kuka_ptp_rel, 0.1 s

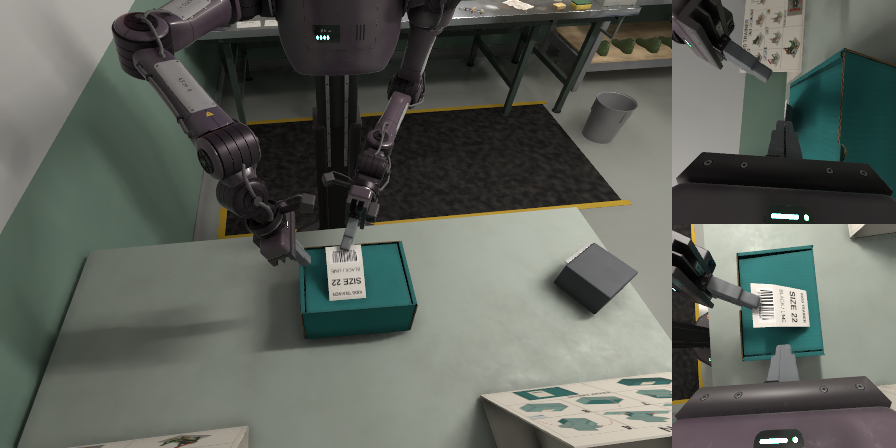R joints 92 31 -105 71 -60 24 44, 588 -104 192, -1 42 -91, 100 3 0, 0. L joints -14 -4 -25 104 5 -17 -94, 537 -16 164, 90 -35 -26, -28 0 -96, 0. Torso joints 875. Base. Camera 1066 -61 839, -66 3 -75, 5 100 -1

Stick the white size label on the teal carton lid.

R: PTP_REL {A1 -0.32, A2 -3.74, A3 -1.67, A4 -3.22, A5 1.65, A6 0.59, A7 1.03}
R: GRIP(0.1)
L: PTP_REL {A1 -0.04, A2 -0.22, A3 0.22, A4 -0.57, A5 -0.14, A6 -1.08, A7 0.54}
L: GRIP(0.3)
